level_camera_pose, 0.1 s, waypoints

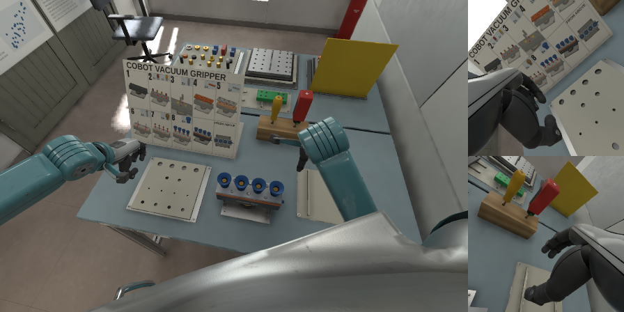R 201 491 328, 0 100 0, 54 0 84, 66, tips 15 6 124, 23 87 126, 6 88 125. L -280 535 324, 0 100 0, -18 0 -98, 14, tips 17 -26 106, 17 -68 108, 6 -44 74. Base. Head -17 56. Camera 673, 0 83 56, 100 0 0
R550623332500600500554500584066t500500500i500500500m500500500 L430634331500600500482500402014t500500500i500500500m500500500 B500500500 E500500

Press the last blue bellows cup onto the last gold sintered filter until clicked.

R558623338500600500554500584066t500499500i500501500m500501500 Li500500499 E501500
